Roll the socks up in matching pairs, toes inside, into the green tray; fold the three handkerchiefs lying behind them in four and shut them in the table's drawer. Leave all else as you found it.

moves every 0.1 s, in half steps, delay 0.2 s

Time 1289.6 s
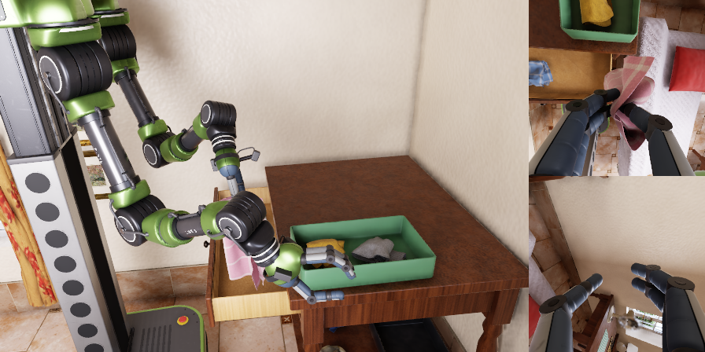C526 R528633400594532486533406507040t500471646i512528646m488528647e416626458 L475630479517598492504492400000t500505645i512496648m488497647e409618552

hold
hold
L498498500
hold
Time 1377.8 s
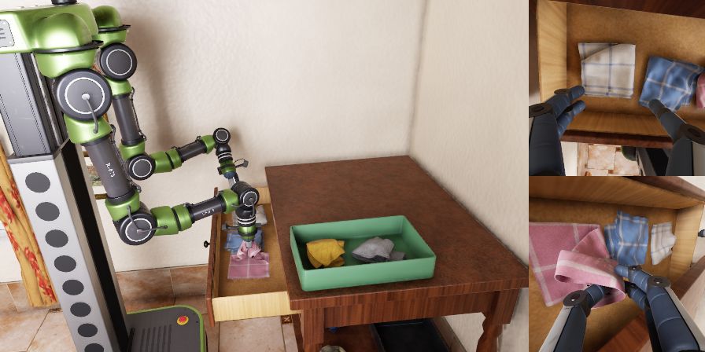C526 R474705546496581559495441581000t500496645i512506647m488504647e401644484 L460696616521598501507500400089t500554646i512447647m488448647e374644587

R492492537478500499500
R492494537478500499500
R492496537476500498500
R495504536476500498500
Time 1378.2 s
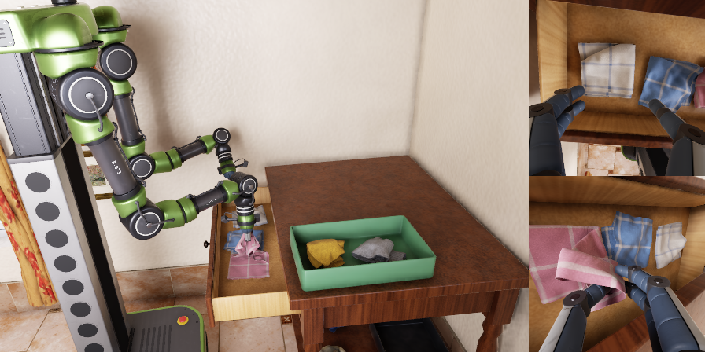C526 R473704552497588548494452587000t500496645i512506647m488504647e405643488 L460696616521598501507500400089t500554646i512447647m488448647e374644587

R495510536476500498500
R495518536478500499500
R495522534478498499500
R497526530480500499500
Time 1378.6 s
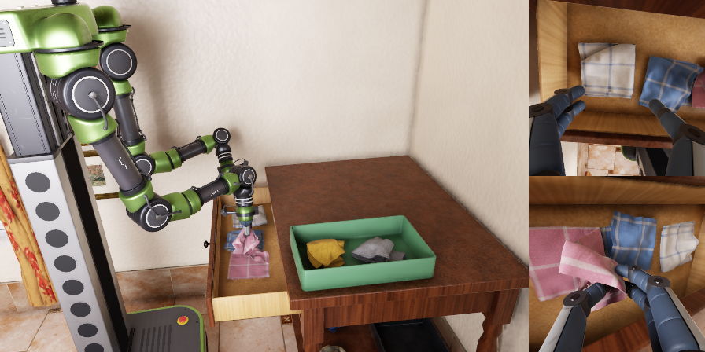C526 R472704557498593536494464593000t500497645i512506647m488504647e409641495 L460696616521598501507500400089t500554646i512447647m488448647e374644587

R498526526482500499500
R497522522486500498500
R497518518488500498500
hold
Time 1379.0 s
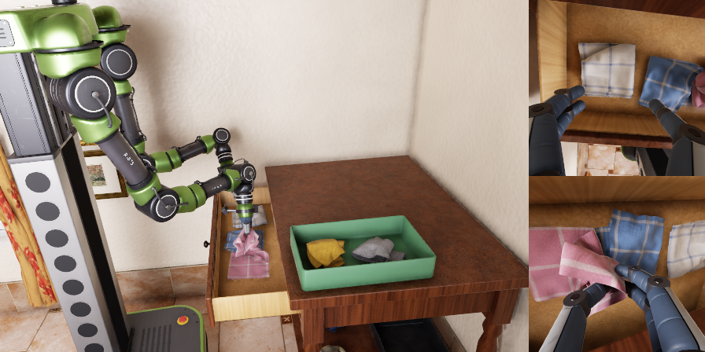C526 R472709562498597526493474596000t500497645i512506647m488504647e413638502 L460696616521598501507500400089t500554646i512447647m488448647e374644587

hold
hold
hold
hold
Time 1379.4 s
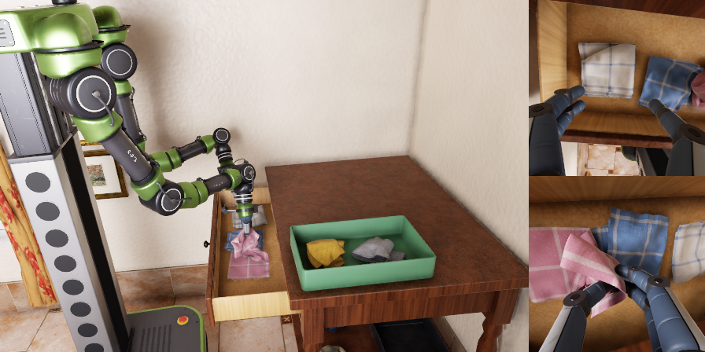C526 R471711565499598521493479598000t500497645i512506647m488504647e415636506 L460696616521598501507500400089t500554646i512447647m488448647e374644587

hold
R499500504t500527482i500477487m500478487
R498500510502500500500t500515491i500486493m500488493
R498502516t500494499i500504498m500506498
R497504518504500501500t500495500i500501499m500503499
R497506518504500501500t500485501i500510500m500512500
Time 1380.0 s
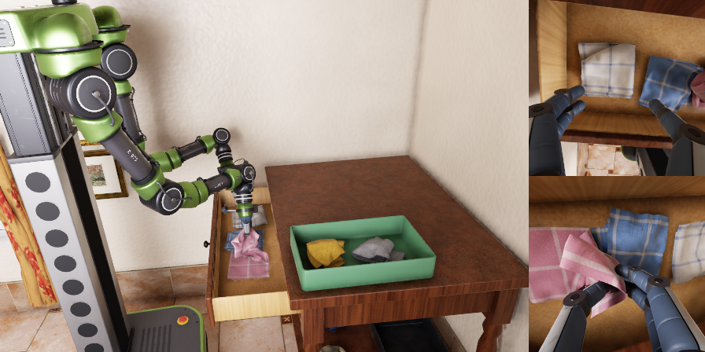C526 R471711565499598521493479598000t500497645i512506647m488504647e415636507 L460696616521598501507500400089t500554646i512447647m488448647e374644587

R498506516506500501500t500491502i500506501m500508501
R498504514506500501500t500489500i500511500m500511500
R498502514506500499500t500497500i500504500m500504500
R498496512506500499500t500493500i500507500m500507500
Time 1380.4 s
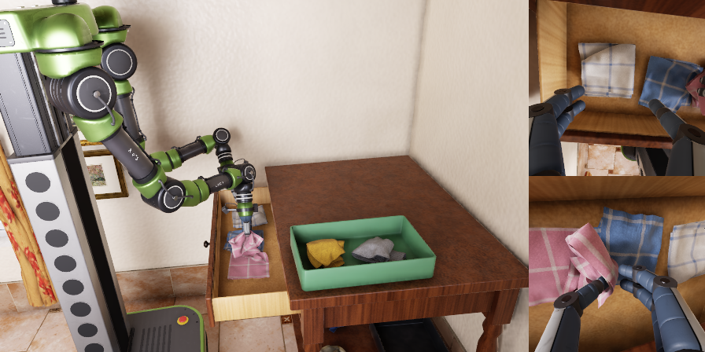C526 R471712568498597523493477597010t500485646i512513647m488513646e416635508 L460696616521598501507500400089t500554646i512447647m488448647e374644587

R498490510t500496500m500504500
R497482508506500501500t500494500i500507500m500506500
R497476506506500501500i500504500
R497470504506500501500t500495500i500505500m500505500
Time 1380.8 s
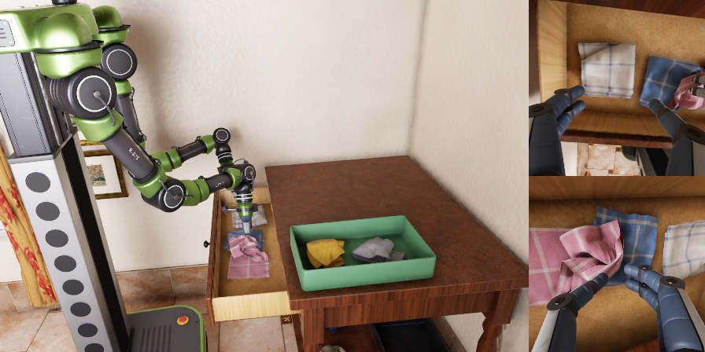C526 R471712570498597525493474596024t500479646i512520647m488520646e416635509 L460696616521598501507500400089t500554646i512447647m488448647e374644587

R499464504506500501500i500504500m500504500
R498458502t500495500i500505500m500505500
R498454500506500501500
R498450498t500495500i500505500m500505500
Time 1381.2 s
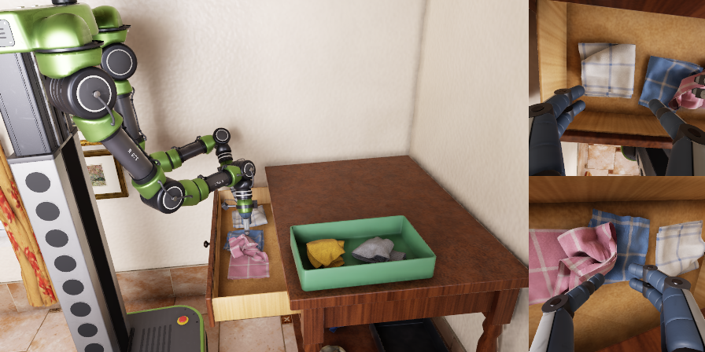C526 R471708572498596528493472596034t500474646i512525647m488525646e416635508 L460696616521598501507500400089t500554646i512447647m488448647e374644587

R499450494506500499500
R499454492506500499500t500495500i500505500m500505500
R500460488i500504500m500504500
R500472490504500501500
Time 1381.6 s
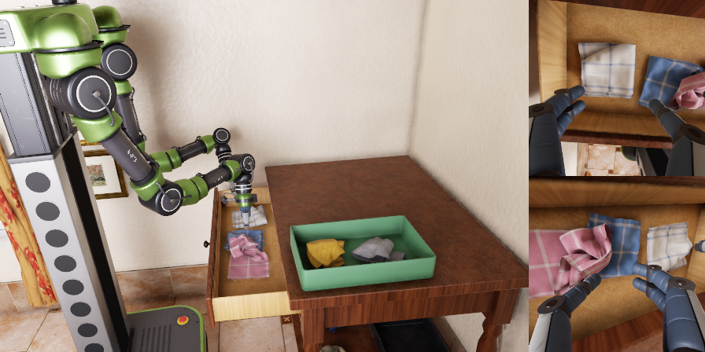C526 R471701572498595531494469595044t500469646i512530647m488530646e415636506 L460696616521598501507500400089t500554646i512447647m488448647e374644587

hold
hold
hold
hold
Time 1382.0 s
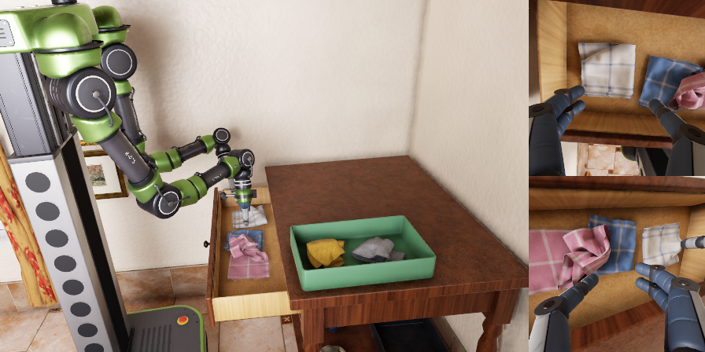C526 R471696570498594533494467594051t500465646i512534647m488534646e414637504 L460696616521598501507500400089t500554646i512447647m488448647e374644587

R498498490498500500500t500497500i500503500m500503500
R499498482
R499500469496500499500t500497500m500503500
R498502459494500499500
R497502451494500499500
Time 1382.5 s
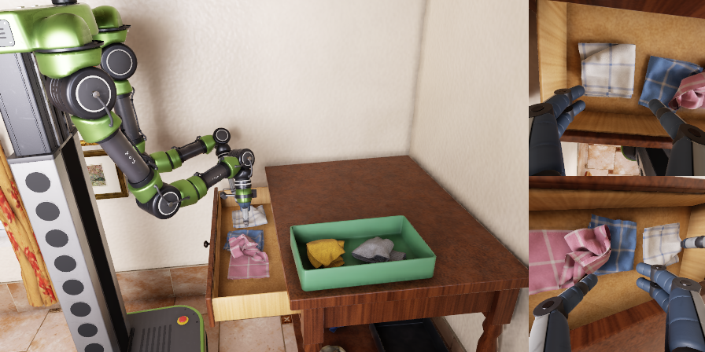C526 R471695570498595533494467594055t500463646i512535647m488535646e413637504 L460696616521598501507500400089t500554646i512447647m488448647e374644587

R498504445492500499500
R501506443492500499500
R499508443490500500500
R501508443490500500500
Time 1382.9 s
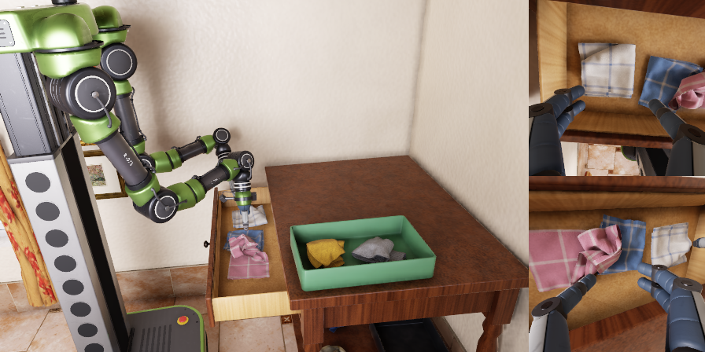C526 R471696563498595530494470595057t500462646i512536647m488537646e412639500 L460696616521598501507500400089t500554646i512447647m488448647e374644587

R501510443490500500500
R500510445490500498500
R500512447490500498500
R499514451490498498500
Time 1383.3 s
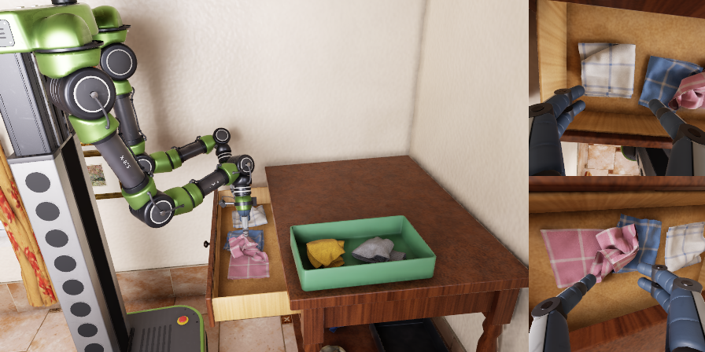C526 R471697554498597525493475597057t500462646i512536647m488537646e410640497 L460696616521598501507500400089t500554646i512447647m488448647e374644587

R499518451488500498500
R501522456486500498500
R501528456484500500500
R500532458484500500500
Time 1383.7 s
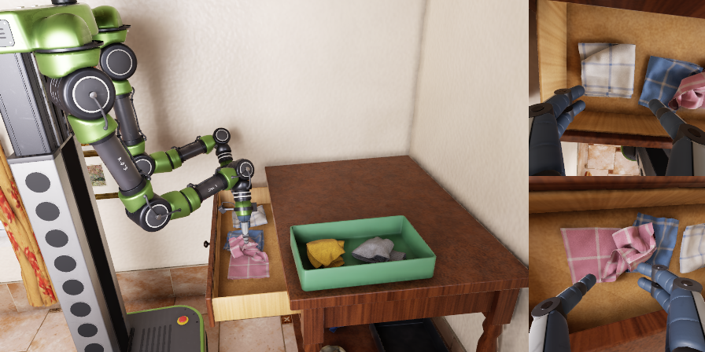C526 R471700546498598520493480598057t500462646i512536647m488537646e408641494 L460696616521598501507500400089t500554646i512447647m488448647e374644587

R500536458484500500500
R500542460484500498500
R500544460486500498500
R500544464486500498500
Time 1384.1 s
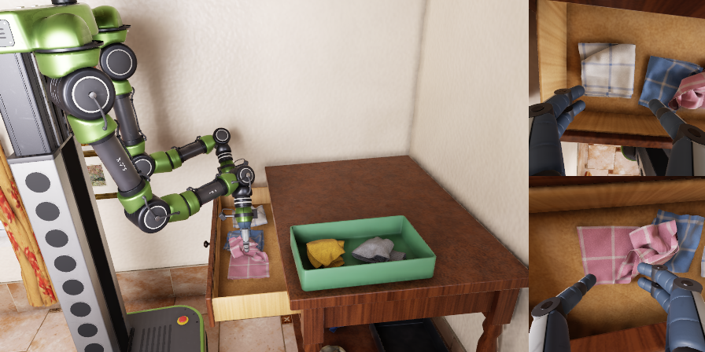C526 R472704540499599511493489599057t500462646i512536647m488537646e407641493 L460696616521598501507500400089t500554646i512447647m488448647e374644587

R501542468488500498500
R500536476490500498500
R501528482492500499500
R500518488
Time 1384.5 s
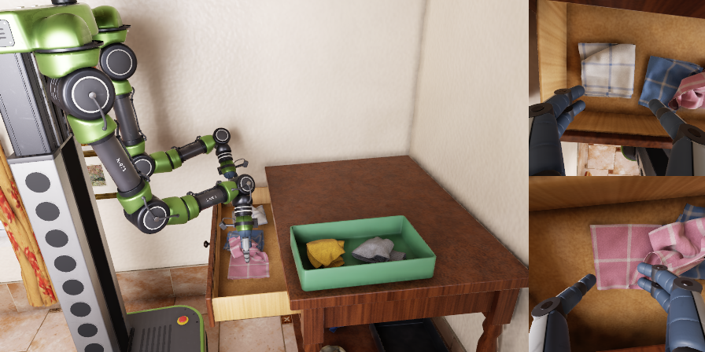C526 R472711534499600504493496600057t500462646i512536647m488537646e407642493 L460696616521598501507500400089t500554646i512447647m488448647e374644587

hold
hold
hold
hold
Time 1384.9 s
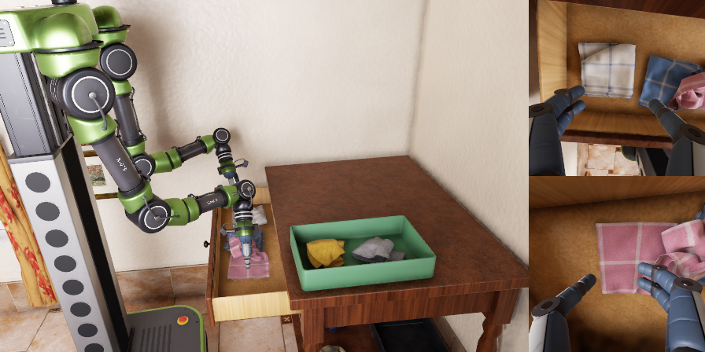C526 R472715531500600500493500600057t500462646i512536647m488537646e408641493 L460696616521598501507500400089t500554646i512447647m488448647e374644587

R498504500t500505500i500495500m500495500
R498508500
R498514502500502500500t500505500i500495500m500495500
R498518502500504500500t500504500
R495522503t500511498i500491499m500492499
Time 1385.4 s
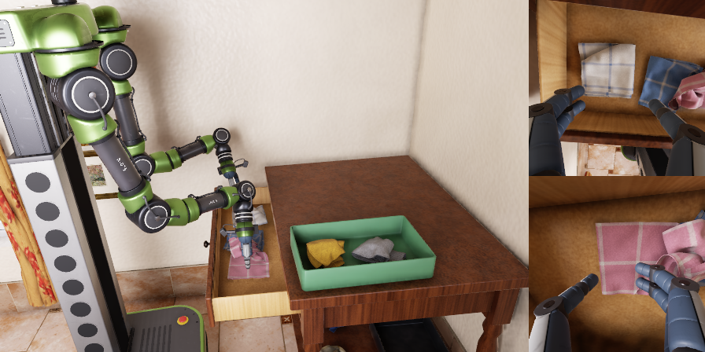C526 R472716531500600500493500600050t500466646i512533647m488533646e408641493 L460696616521598501507500400089t500554646i512447647m488448647e374644587

R497524504500504500500t500501500i500499500m500499500
R497524504500504500500t500498500i500501500
R497524504
R497524504500504500500
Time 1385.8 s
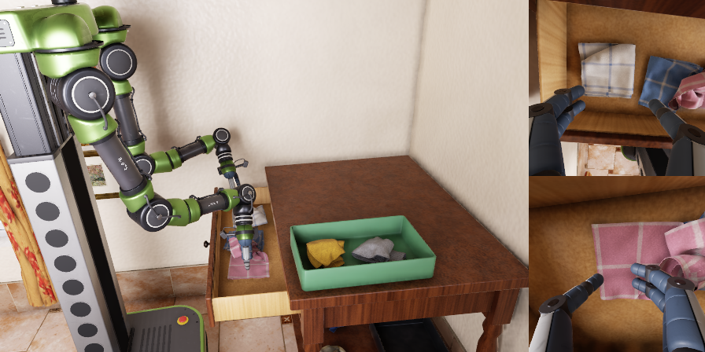C526 R472720532500600500495500600040t500472645i512528646m488529646e409641494 L460696616521598501507500400089t500554646i512447647m488448647e374644587

R496524501500504500500
R498520502
R498516502
R498510502500502500500
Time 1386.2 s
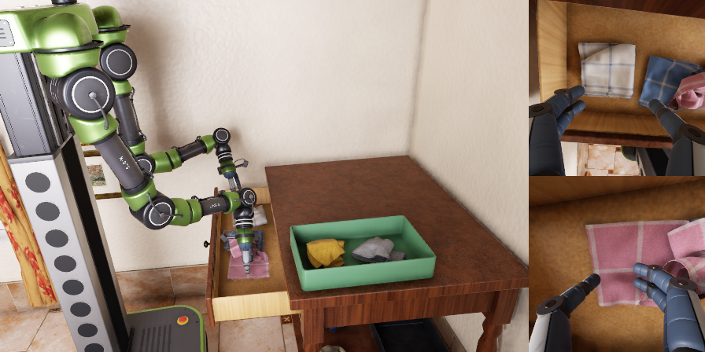C526 R472724533500600500497500600045t500468645i512531646m488531646e410640495 L460696616521598501507500400089t500554646i512447647m488448647e374644587

hold
hold
hold
hold
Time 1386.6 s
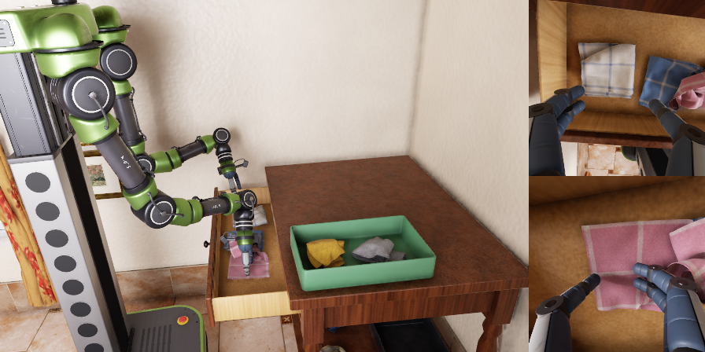C526 R471725533500600500498500600045t500468645i512531646m488531646e411640496 L460696616521598501507500400089t500554646i512447647m488448647e374644587

hold
R498502498
R498504498
R500506498
R500506500
R500506500
hold
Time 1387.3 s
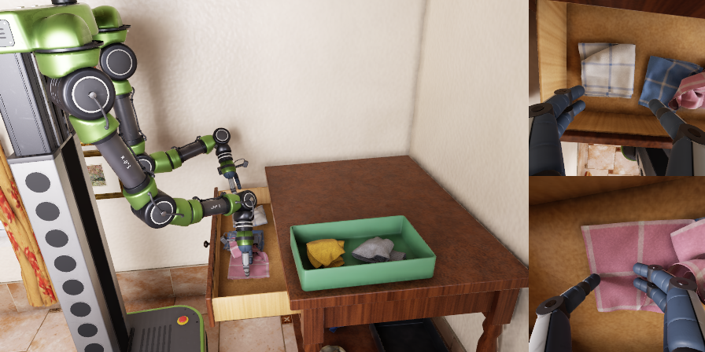C526 R471726533500600500498500600045t500468645i512531646m488531646e411640496 L460696616521598501507500400089t500554646i512447647m488448647e374644587

R498504500
R498504498
R498506498
R498506498
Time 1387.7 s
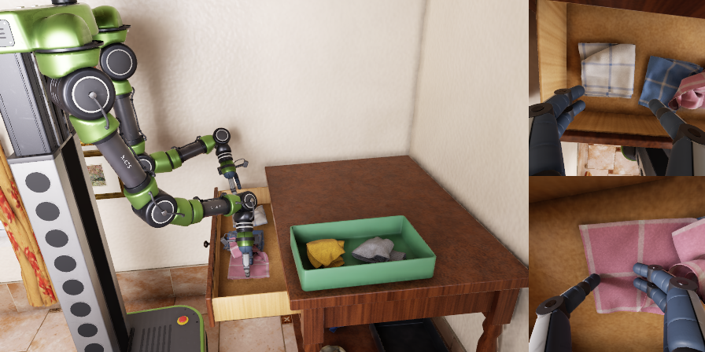C526 R472727533500600500498500600045t500468645i512531646m488531646e412640497 L460696616521598501507500400089t500554646i512447647m488448647e374644587

R498506498
R498508498
R498498498
hold
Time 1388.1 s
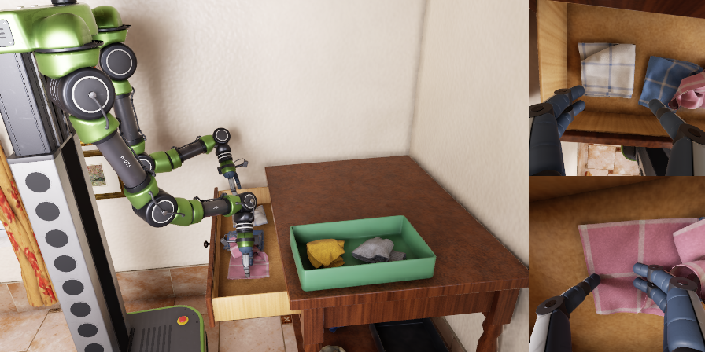C526 R472727533500600500498500600045t500468645i512531646m488531646e412640497 L460696616521598501507500400089t500554646i512447647m488448647e374644587

hold
hold
Rt500499501
hold
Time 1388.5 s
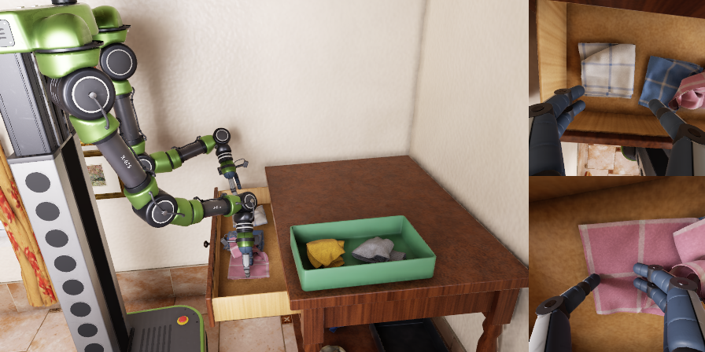C526 R472727533500600500498500600046t500468645i512531646m488531646e412640497 L460696616521598501507500400089t500554646i512447647m488448647e374644587

R498500500
R498502500502500498500
R498504498504500499500
R498504498506500499500
R498502498
hold
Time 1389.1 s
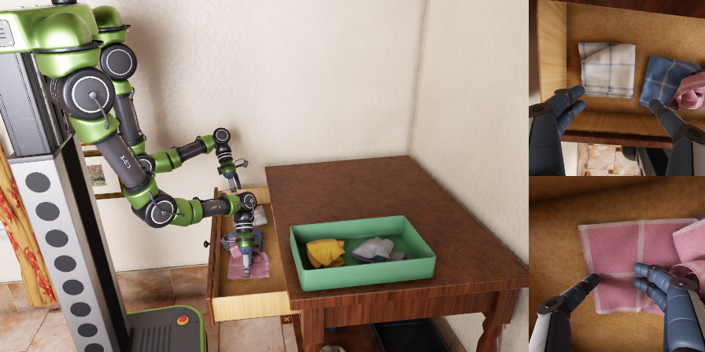C526 R472727533500600501498499600046t500468646i512531646m488531646e412640497 L460696616521598501507500400089t500554646i512447647m488448647e374644587

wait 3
Rt500500499
R498504498t500504499i500498500m500498500
R499502496t500511498i500493499m500493499
R499502494t500520495i500485497m500485497
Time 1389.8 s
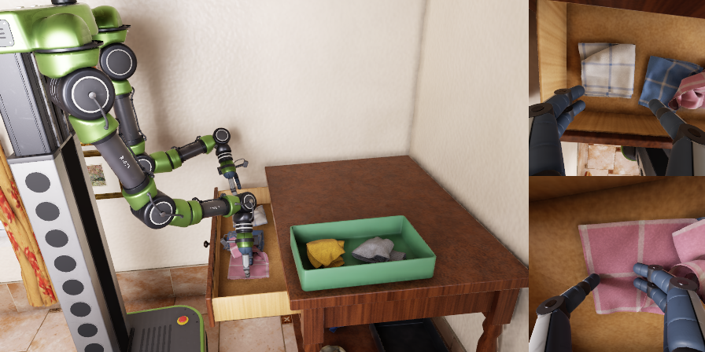C526 R472727533500600502498498600046t500468645i512531646m488531646e411640496 L460696616521598501507500400089t500554646i512447647m488448647e374644587

R499502494t500529489i500477493m500477493
R501500494t500526489i500478493m500478493
R499500494t500513495i500487496m500487496
R499502492t500502501i500496500m500496500
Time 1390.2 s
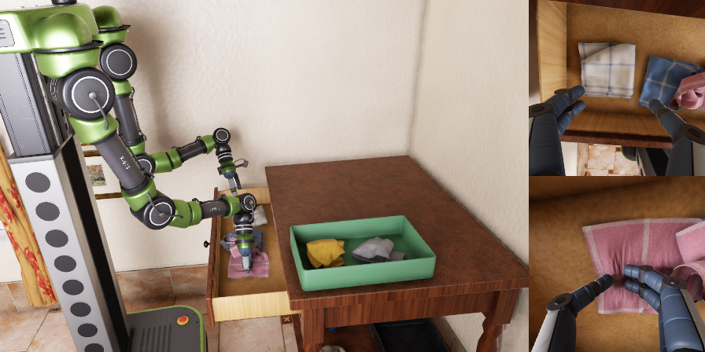C526 R471728532500600502498498600005t500492638i512513642m488513642e411640495 L460696616521598501507500400089t500554646i512447647m488448647e374644587

R499502492t500491506i500505503m500506503
R499502492t500483508i500511505m500511505
R499502492t500481508i500513505m500513505
R499502492t500489505i500508504m500507504
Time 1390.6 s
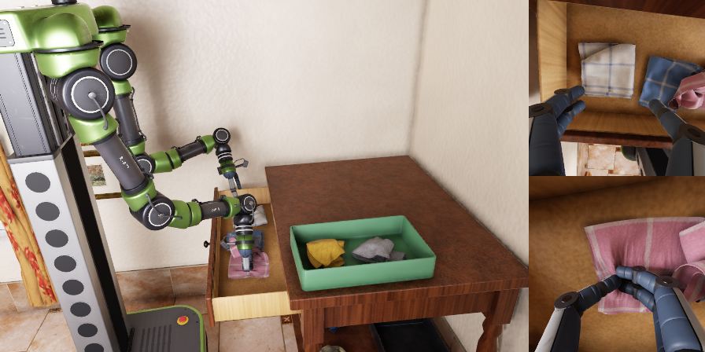C526 R472728531500600502498498600000t500494639i512509642m488509642e410640495 L460696616521598501507500400089t500554646i512447647m488448647e374644587

R497504491t500493503m500504502
R498506490t500499501i500499500m500499500
R498506490t500509497i500491497m500491497
R498506488t500519491i500483493m500483493
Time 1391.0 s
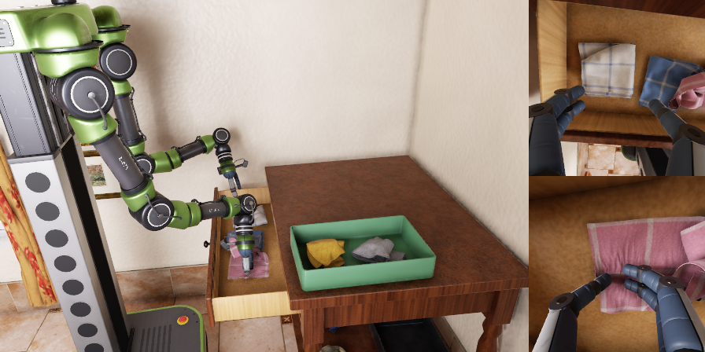C526 R472728531500600503498497600015t500485643i512517646m488517646e410641494 L460696616521598501507500400089t500554646i512447647m488448647e374644587

R498504490t500524487i500478491m500478491
R497500491t500519489i500483492m500483492
R499498492t500513493i500488495m500488495
R499500492t500513494i500488495m500488495
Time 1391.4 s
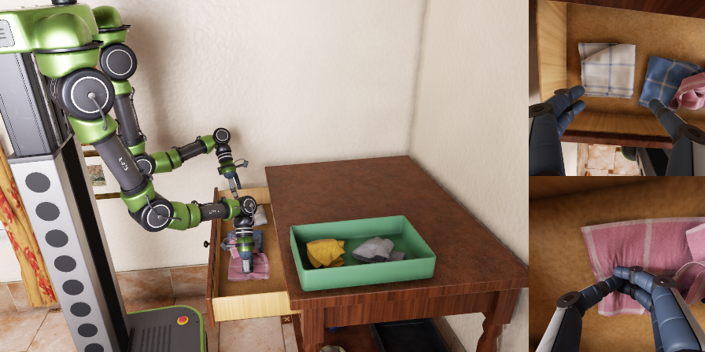C526 R472729529500600502498498600000t500499637i512504641m488504641e410641494 L460696616521598501507500400089t500554646i512447647m488448647e374644587

R499500492i500487495m500487495
R499500492t500490508i500505505m500505505
R499500492t500491508i500504505m500504505
Rt500494506i500502504m500502504
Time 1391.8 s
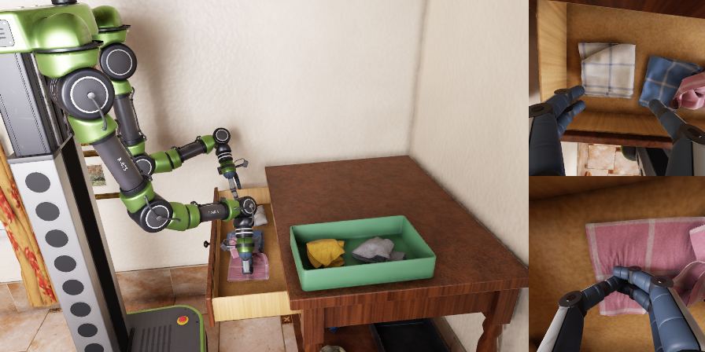C526 R472729528500600503498497600000t500500638i512503642m488503642e409641493 L460696616521598501507500400089t500554646i512447647m488448647e374644587

Rt500499503i500500502m500500502
Rt500501502i500498501m500498501
R499506496t500502502i500497501m500497501
Rt500502501i500496501m500496501
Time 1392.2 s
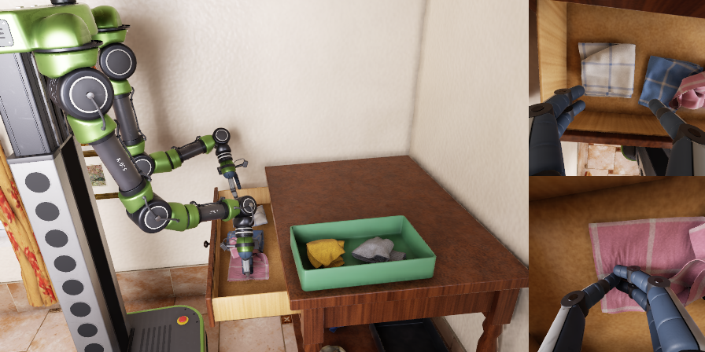C526 R472728528500600503498497600000t500496644i512504646m488504646e409641493 L460696616521598501507500400089t500554646i512447647m488448647e374644587

R499506496t500506497i500494498m500494498
R496506497t500519489i500484492m500484492
Rt500529480i500476485m500475485
Rt500529479i500475485m500475485
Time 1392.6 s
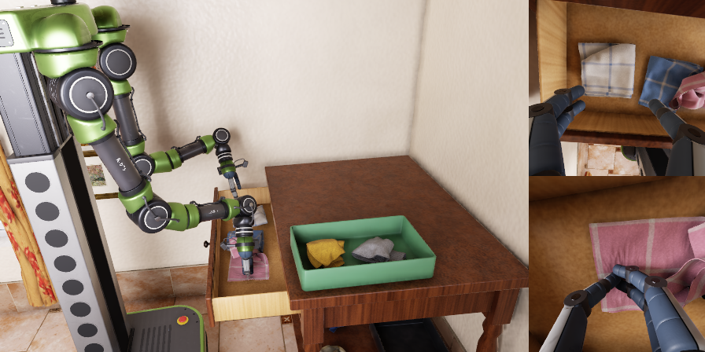C526 R472727527500600503498497600000t500497645i512503647m488503647e409641493 L460696616521598501507500400089t500554646i512447647m488448647e374644587

Rt500527481
Rt500523484i500480488m500480488
Rt500518486m500485490
Rt500517487
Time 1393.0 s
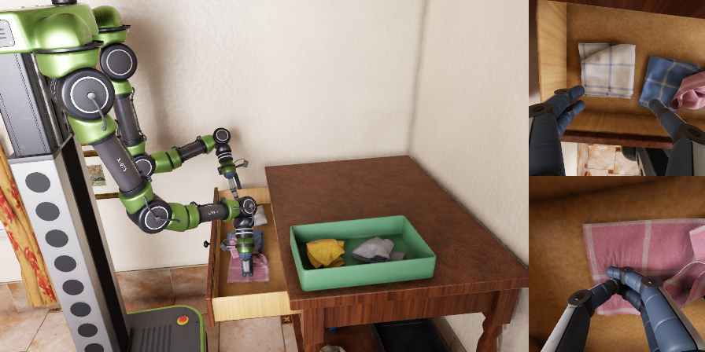C526 R472728527500600502498498600000t500508639i512494642m488494642e409641492 L460696616521598501507500400089t500554646i512447647m488448647e374644587

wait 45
R500500498
hold
hold
R498500498
R499500496
R499502492
R500502486
R499502482
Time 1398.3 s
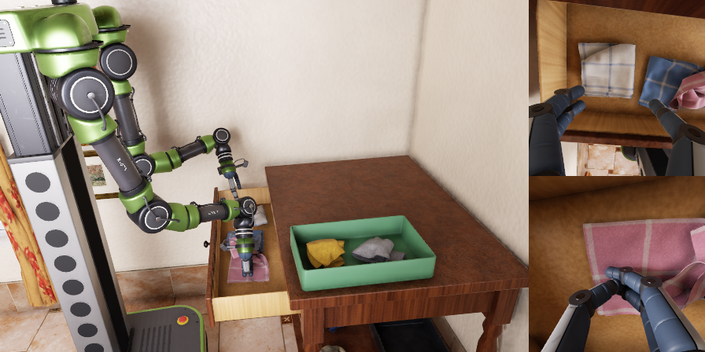C526 R472728527500600502498498600000t500508639i512494642m488493642e409641492 L460696616521598501507500400089t500554646i512447647m488448647e374644587

R500502476
R500502472
R501502468i500486491m500486491
R501502466
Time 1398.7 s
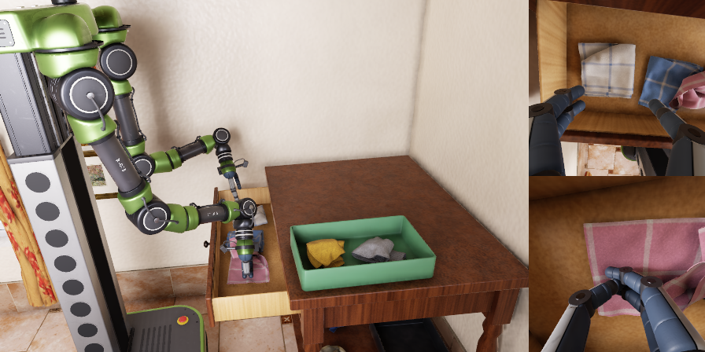C526 R472729525500600502498498600000t500508639i512493642m488493642e408642491 L460696616521598501507500400089t500554646i512447647m488448647e374644587

R501502464
R502502462
R502502462
R502502462
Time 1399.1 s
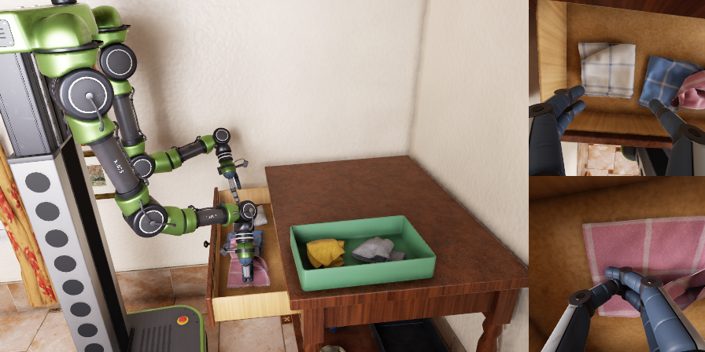C526 R472729520500600503498497600000t500508639i512493642m488493642e406642489 L460696616521598501507500400089t500554646i512447647m488448647e374644587

R500502462
R500502462
R500502464
R501502464
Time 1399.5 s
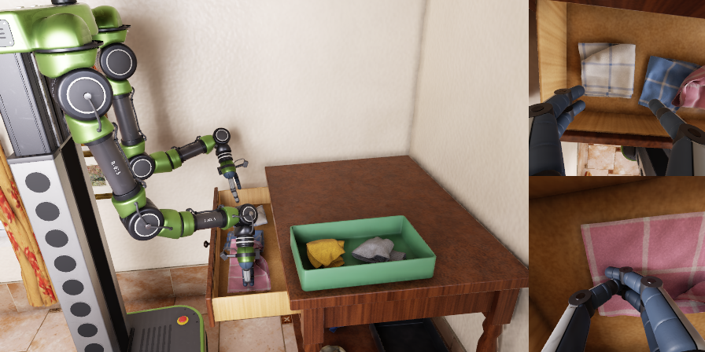C526 R473729515500600503498497600000t500508639i512493642m488493642e404643487 L460696616521598501507500400089t500554646i512447647m488448647e374644587

R501502464
R501502464
R501502468
R500502472
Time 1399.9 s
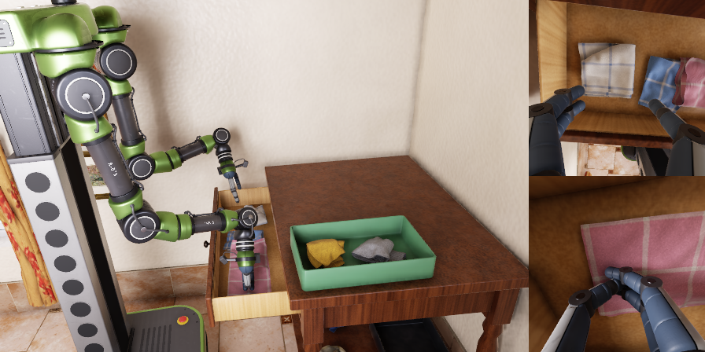C526 R473729509500600503498497600000t500508639i512493642m488493642e402643484 L460696616521598501507500400089t500554646i512447647m488448647e374644587

R500502476
R499502480
R498502484
hold
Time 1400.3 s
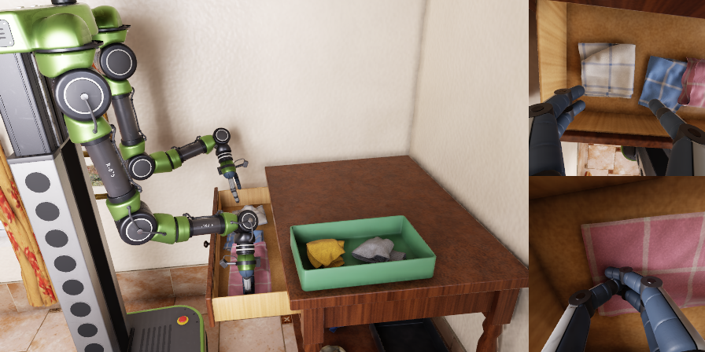C526 R473729505500600503498497600000t500508639i512493642m488493642e401644483 L460696616521598501507500400089t500554646i512447647m488448647e374644587

hold
R499502496
hold
hold
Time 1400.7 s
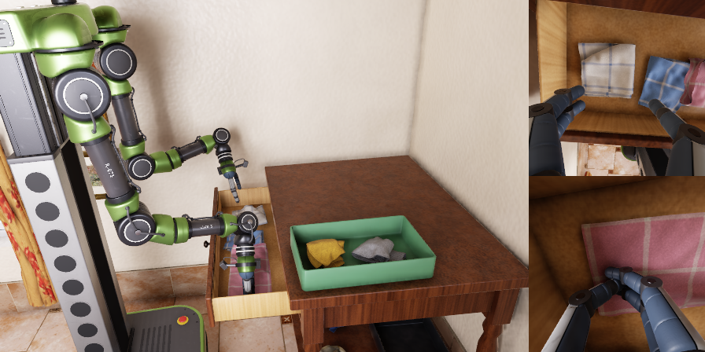C526 R473729503500600502498498600000t500508639i512493642m488493642e400644482 L460696616521598501507500400089t500554646i512447647m488448647e374644587

hold
R498496500
R498490500
R498484500
R498480500t500516488i500487492m500487492
R498482500t500498500i500505502m500505502
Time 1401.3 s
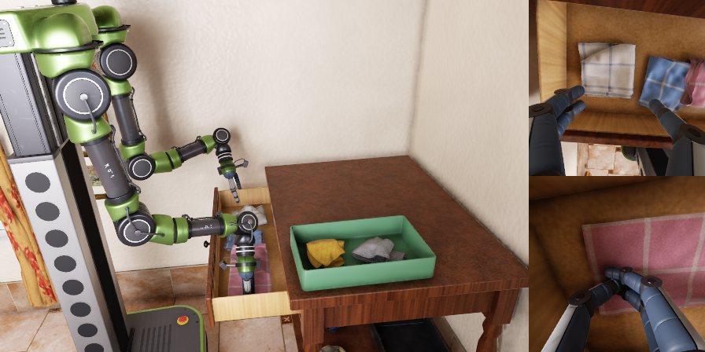C526 R473728503500600502498498600000t500508639i512493642m488493642e400644482 L460696616521598501507500400089t500554646i512447647m488448647e374644587

R500484502t500459510i500542509m500542509
R500484502t500435508i500566505m500566505
R499484504i500563505m500563505
R497482506t500453501
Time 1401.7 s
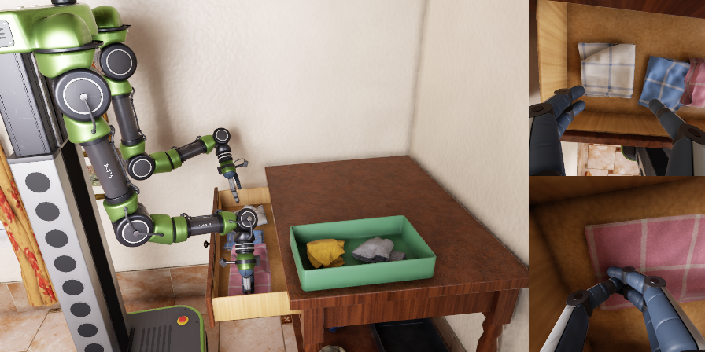C526 R473725503500600502498498600000t500503641i512499643m488499643e399644482 L460695616521598501507500400089t500554646i512447647m488448647e374644587

R499480508t500477496i500521496m500521496
R499478508
R497476510
R498474512
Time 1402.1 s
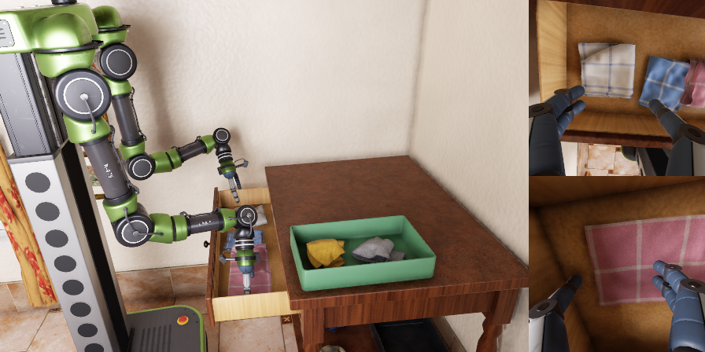C526 R473723504500600502498498600104t500439647i512560648m488560648e399644482 L460696616521598501507500400089t500554646i512447647m488448647e374644587

R498476512
R498478514
R498480514
R498482516
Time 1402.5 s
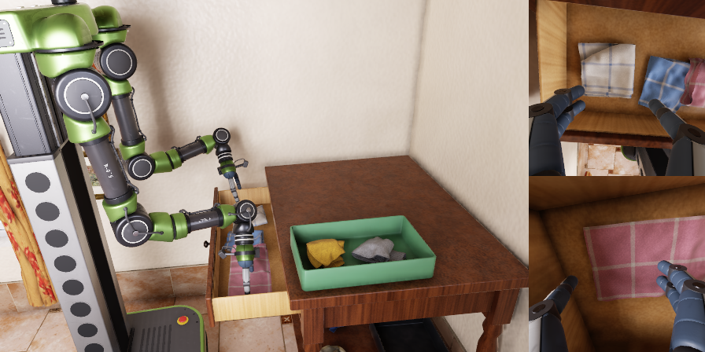C526 R473719506500600502498498600112t500435646i512564647m488564647e399644482 L460696616521598501507500400089t500554646i512447647m488448647e374644587

R498486516502500498500
R498486516
R497488518
R497488518502500498500
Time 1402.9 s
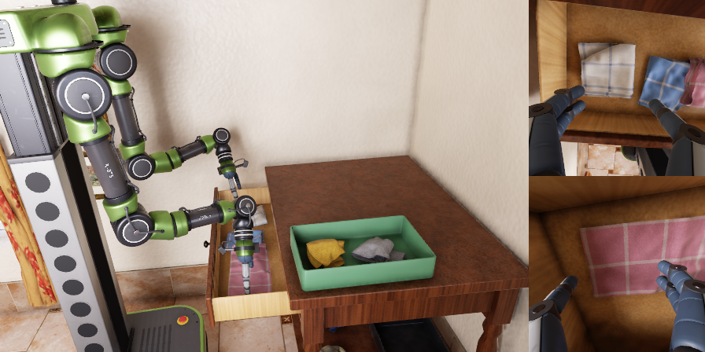C526 R473717508501600503498497600112t500435646i512564647m488564647e399644482 L460696616521598501507500400089t500554646i512447647m488448647e374644587

R497490520
R499490520504500499500
R499490520
R499490520
